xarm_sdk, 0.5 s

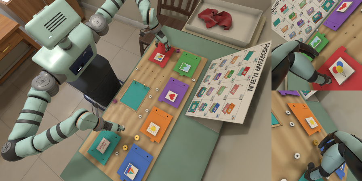R 548 -215 875, 0 0 -100, 97 24 0, 27, tips 13 11 91, 13 66 92, 5 36 63. L 520 337 888, 0 0 -100, -100 6 0, 59, tips 13 -5 106, 18 -76 106, 4 -78 105. Base. Camera 739 -164 1551, -29 24 -93, 84 53 -13
right.set_servo_cartesian([548.3, -214.8, 874.7, -179.9, 0.1, 103.8])
right.set_gripper_position(290)
right.move_thumb(13.1, 11.3, 91.2)
right.move_index(13.1, 66.3, 91.5)
right.move_middle(5.2, 36.4, 62.7)
left.set_servo_cartesian([520.2, 337.1, 887.9, 179.9, -0.1, -93.6])
left.set_gripper_position(626)
left.move_thumb(12.8, -4.8, 105.5)
left.move_index(17.7, -75.5, 106.0)
left.move_middle(3.5, -77.9, 105.2)
base.move(0.0, 0.0, 0.0)

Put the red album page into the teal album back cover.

right.set_servo_cartesian([555.1, -206.6, 818.8, -180.2, 0.1, 107.4])
right.set_gripper_position(193)
right.move_thumb(14.0, 16.9, 90.6)
right.move_index(14.0, 59.0, 91.4)
right.move_middle(5.1, 36.1, 62.9)
left.set_servo_cartesian([512.9, 335.6, 839.6, 180.1, 0.2, -90.1])
left.set_gripper_position(681)
left.move_thumb(12.8, -0.7, 104.6)
left.move_index(17.7, -78.2, 105.2)
left.move_middle(3.5, -78.5, 105.3)
base.move(0.0, -0.2, 0.0)
